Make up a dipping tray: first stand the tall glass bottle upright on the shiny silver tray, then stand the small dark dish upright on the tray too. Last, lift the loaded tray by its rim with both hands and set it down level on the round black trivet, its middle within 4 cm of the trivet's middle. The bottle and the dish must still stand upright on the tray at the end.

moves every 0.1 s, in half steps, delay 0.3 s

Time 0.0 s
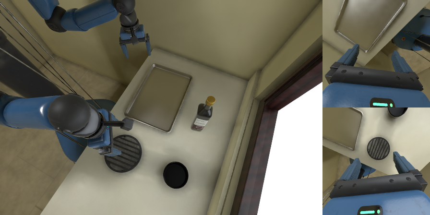C564 R456634287513599506518504402094e375603300 L466647388508599493401508493094e387614405

hold
R502498500 L513506490493498497500
R506496499 L532514473485496492500
R512494498 L552522458476494489500
R516492498 L565528450470492488500
R518490497 L569530447468490487500
R520490497 L571528445468486487500
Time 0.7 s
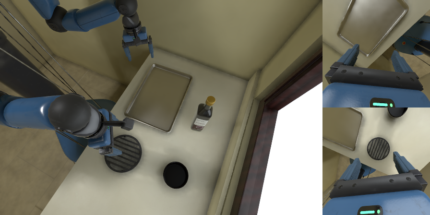C564 R457634287513599506518504402094e376603300 L471649384512598485401511490094e388614405

R521490495 L569526445468484489500
R523486495 L569524445468482489500
R525484494 L569524445468480489500
R528484496 L567522446468480489500
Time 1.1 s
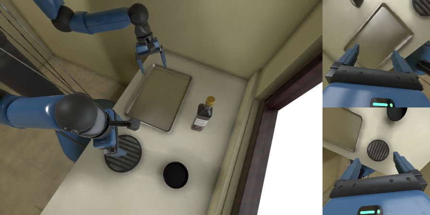C564 R461632286513599506518504402094e379601299 L487656372523591464404516478094e394613404

R528486496 L566520444468480491500
R527486494 L564518442471478492500
R525486494 L562514442471476492500
R522488497 L560512443470476490500
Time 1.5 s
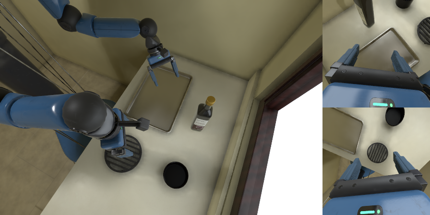C564 R467629285513599507518504402094e385597298 L502661360535578448409515460094e401612403

R518488497 L560512443470476490500
R516490498 L561512445471476492500
R514492496 L557510449474478492500
R512494498 L550510456479480493500
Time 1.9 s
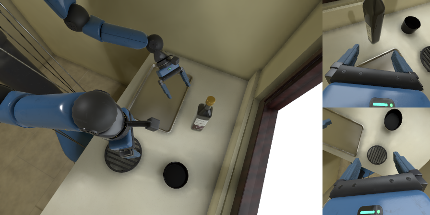C564 R472626284513599507518504402094e390593297 L515665347549562440419509443094e410609400

R508494499 L532508471485486496500
L512502488
hold
hold
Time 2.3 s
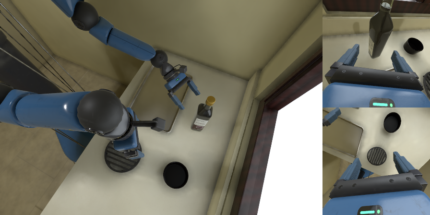C564 R475624283513599506518504402094e393590296 L527667336562548438429501430094e422603394

hold
L500500500
hold
R500502500
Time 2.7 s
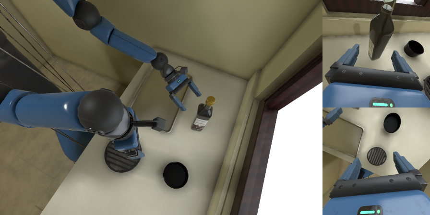C564 R475624283513599506518504402094e393590296 L528667335563547438430500429094e424602393

R500506500 Le496508503
R500510500 Le490516503
R500512500e500514500 L498498502e488522504
R500514500e500516500 Le488524504
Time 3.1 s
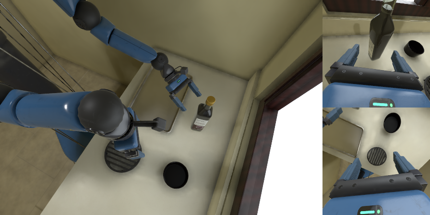C564 R476625283513599506518504402094e393590296 L528668335563548438430500429094e424602393

R498518500e500520500 L500498500e488528504
R500522500e500524500 Le486532504
R500526500e500528500 Le486536504
R500528500e500530500 Le486538504
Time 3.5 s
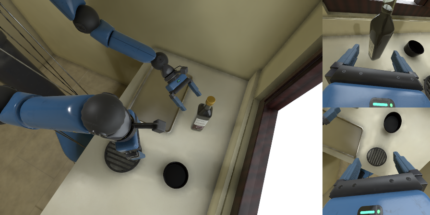C564 R476628283513599506518504402094e393593296 L528668336563548438430500429094e422606393

R498532500e500532500 Le486540504
R498534500e500536500 Le488542504
R500536500e500538500 Le488544504
R500538500e500538500 Le490544503
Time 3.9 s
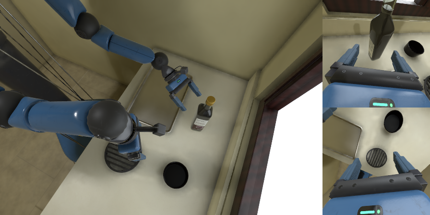C564 R476634283513599506518504402094e393599296 L528668336563548438430500429094e419614394

R500540500e500540500 Le490544503
R500542500e500542500 Le492544503
R500542500e500542500 Le494544503
R500542500e498542500 Le496544501
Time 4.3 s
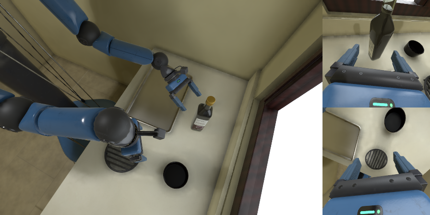C564 R475643283513599506518504402094e393607296 L528667336563548438430500429094e416623395

R498544500e498542500 Le496542501
R498544500e498542500 Le498540500
R500542500e500540500 Le498540500
R500542500e500540500 Le500540500
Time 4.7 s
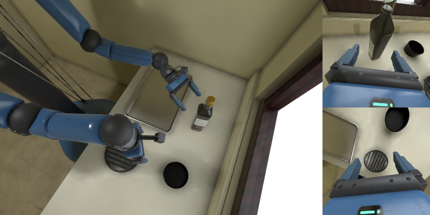C564 R476653283513599506518504402094e393616296 L528667336563548438430500429094e415633395

R500540500e500540500 Le502540500
R500540500e500540500 Le502540500
R500538500e500540500 Le504540499
R500536500e500540500 Le504538499
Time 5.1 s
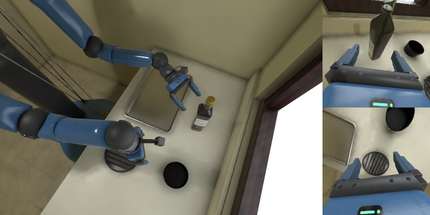C564 R475662283513599506518504402094e393626296 L528667336563548438430500429094e415642395

R500536500e500540500 Le504538499
R500534500e502540500 Le506538499
R500530500e502538500 Le506536499
R500526500e502532500 L500500500e506530499
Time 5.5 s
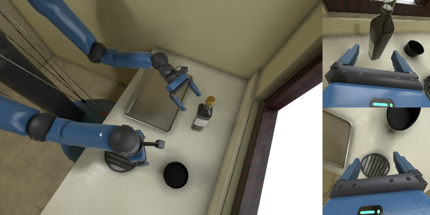C564 R475671283513599506518504402094e393635296 L528667336563548438430500429094e416651395

R498524500e500526500 Le504524499
R498522500e498522500 Le504520499
R498520500e500520500 Le504516499
R500516500e500516500
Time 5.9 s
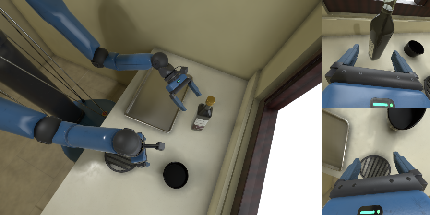C564 R476678283513599506518504402094e393643296 L528668336563548438430500429094e417659395

R500512500e500512500
R500508500
hold
hold
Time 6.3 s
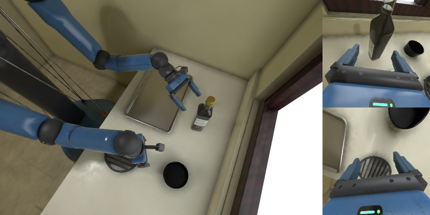C564 R476682283513599506518504402094e393647296 L528667336563547438430500429094e418663394

L502502498
L513506482
L527508466
L538510454498500498500
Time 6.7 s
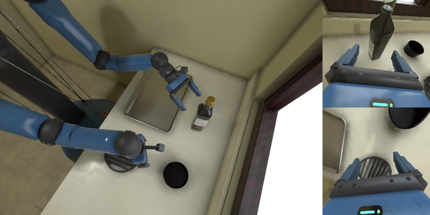C564 R476682283513599506518504402094e393648296 L528667336563547438430500429094e418663394

L543512449
L542510455
L535508462
L524506472
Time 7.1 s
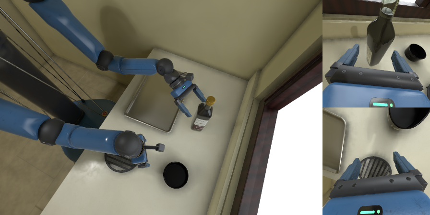C564 R476683283513599506518504402094e393648296 L535670327563547438430500429094e423660391

L517504481
L509502491
hold
hold
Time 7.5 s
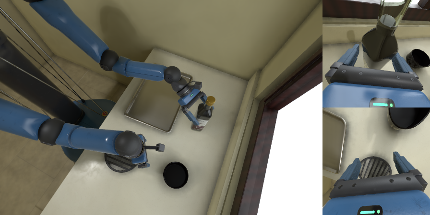C564 R476683283513599506518504402094e393648296 L542672320563547438430500429094e431654386

L498500500500500500460
L500500500500500500460
L500500500500500500460
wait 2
L498500502500500500460
L500500502500500500490
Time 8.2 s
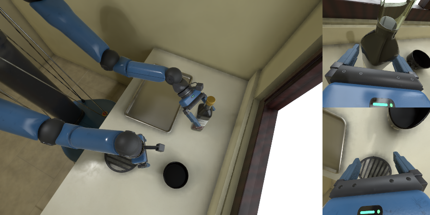C564 R476683283513599506518504402094e393648296 L543672319563546438430500429094e432653385

L500500500500500500490
L500498500500500500490
L500494500
L500486502
L500474502
L500462500
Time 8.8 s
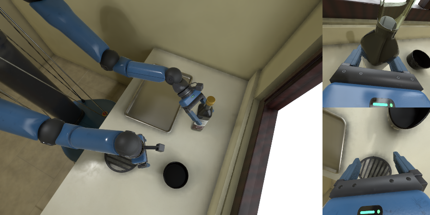C564 R476683283513599506518504402094e393648296 L543672319563546438430500429074e432653385

L498458500
R496498501 L496458501
L498470500
L498486500
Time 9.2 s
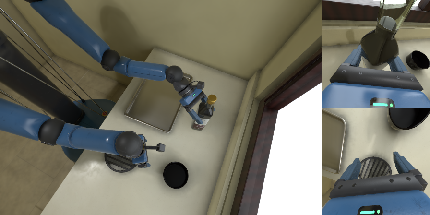C564 R476683283513599507518504402094e393648296 L543669319563547438430500429074e433653385

L498494500
hold
hold
hold
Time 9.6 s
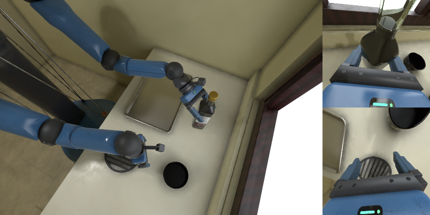C564 R476683283513599506518504402094e393648296 L543664319563547438430500429074e433652385

L496492501
L494490501
hold
hold
hold
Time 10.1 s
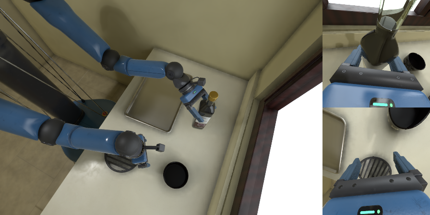C564 R476683283513599506518504402094e393648296 L543663319563547438430500429074e433652385

L485492518
L467492535
L453490551
L443488563
L436488572
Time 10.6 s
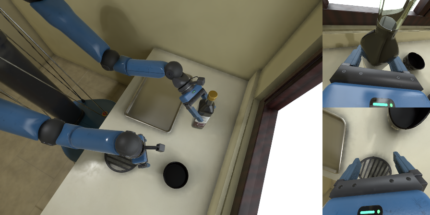C564 R476683283513599507518504402094e393648296 L542663319563547438430500429074e432653386

L432490575
L432492573
L432494573
L432496573
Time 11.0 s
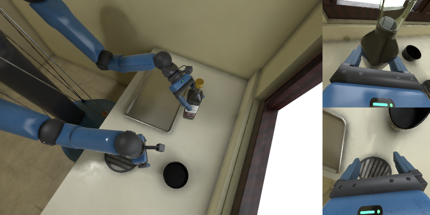C564 R476683283513599507518504402094e393648296 L530662334563547438430500429074e421662393

L434498572
L437500568
L443502563
L448506556
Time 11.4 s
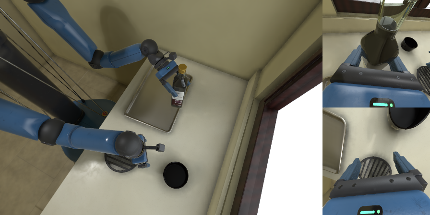C564 R476683283513599507518504402094e393648296 L515661350563547438430500429074e408668401

L454508547
L463514538
L470522531
L483528519
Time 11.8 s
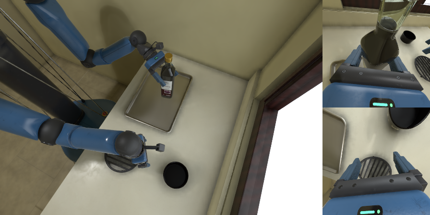C564 R476683283513599507518504402094e393648296 L503662364563547438430500429074e395671405

L493526507
L496520501
L498516500500500500520
L498508500
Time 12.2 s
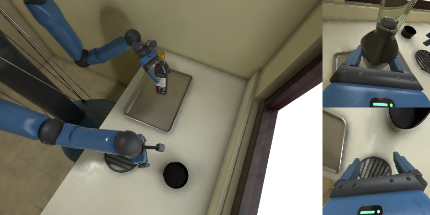C564 R476683283513599506518504402094e393648296 L497667370563546438430500429074e387672406

hold
hold
hold
hold
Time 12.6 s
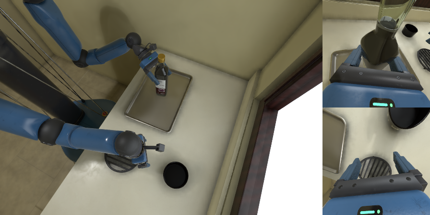C564 R475683283513599506518504402094e393648296 L497671370563546438430500429074e385673406

hold
hold
hold
hold
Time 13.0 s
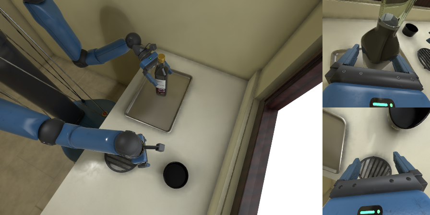C564 R476683283513599506518504402094e393648296 L497671370563546438430500429094e385673406

L502500500
hold
L500500498
hold
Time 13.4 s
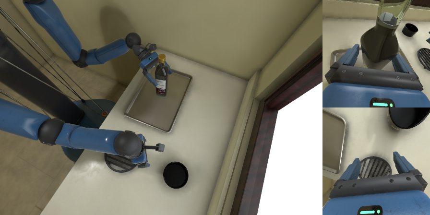C564 R475683283513599506518504402094e393648296 L497671370563546438430500429094e385673406

hold
hold
hold
hold
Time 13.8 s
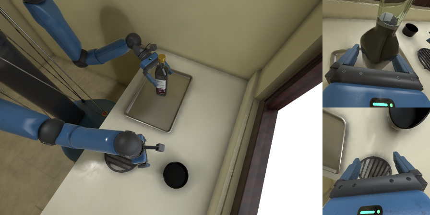C564 R475683283513599506518504402094e393648296 L497671370563546438430500429094e385673406

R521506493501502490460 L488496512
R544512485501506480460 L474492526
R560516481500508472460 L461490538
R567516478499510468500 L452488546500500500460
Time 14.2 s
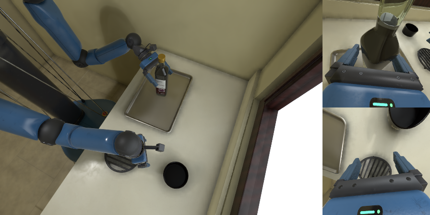C564 R476683283514599506518504402094e393648296 L496671370563546438430500429094e385673406

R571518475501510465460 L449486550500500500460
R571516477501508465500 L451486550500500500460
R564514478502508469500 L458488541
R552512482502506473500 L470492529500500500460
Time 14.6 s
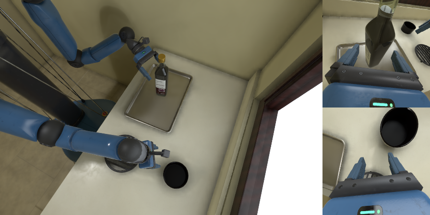C564 R490687278535594505512501401059e393648294 L487669379563546438430500429094e378673406

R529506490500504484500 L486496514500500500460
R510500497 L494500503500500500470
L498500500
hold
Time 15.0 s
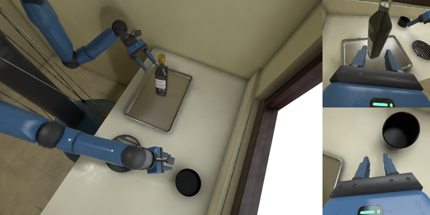C564 R502690274553585504508500400040e394647293 L479667387563546438430500429046e372672404

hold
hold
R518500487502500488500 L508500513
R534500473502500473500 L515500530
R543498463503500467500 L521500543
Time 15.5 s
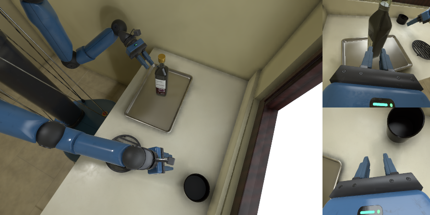C564 R503690274554584503507500400040e394647293 L479667387563546438430500429023e372672404

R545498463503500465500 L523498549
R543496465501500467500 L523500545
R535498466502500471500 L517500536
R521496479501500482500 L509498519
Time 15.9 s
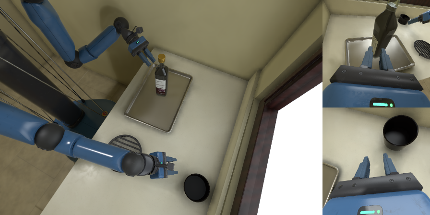C564 R509690269567574505507500400040e393646290 L482667393563546438430500429023e376673405

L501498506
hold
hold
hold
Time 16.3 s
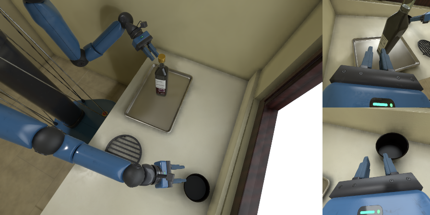C564 R516690263580560506507500400040e395643286 L486667401563546438430500429023e382673408

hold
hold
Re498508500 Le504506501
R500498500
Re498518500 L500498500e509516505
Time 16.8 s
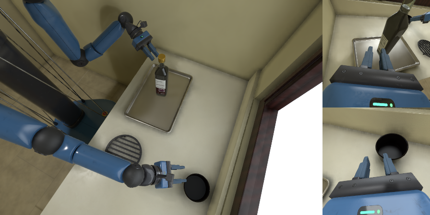C564 R517689262581559506507500400040e395643286 L486667401563546438430500429023e382673408

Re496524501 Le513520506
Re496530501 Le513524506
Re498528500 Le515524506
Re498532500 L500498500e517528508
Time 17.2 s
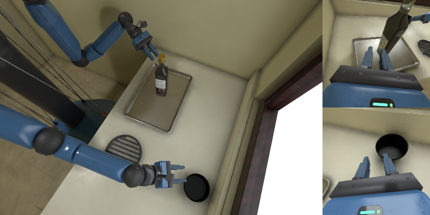C564 R517689262581559506507500400040e395646286 L486667401563546438430500429023e383675408

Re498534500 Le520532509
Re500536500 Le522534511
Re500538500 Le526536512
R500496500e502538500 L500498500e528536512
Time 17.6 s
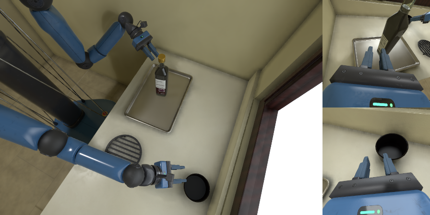C564 R517689262581559506507500400040e394652287 L486667401563546438430500429023e386681409

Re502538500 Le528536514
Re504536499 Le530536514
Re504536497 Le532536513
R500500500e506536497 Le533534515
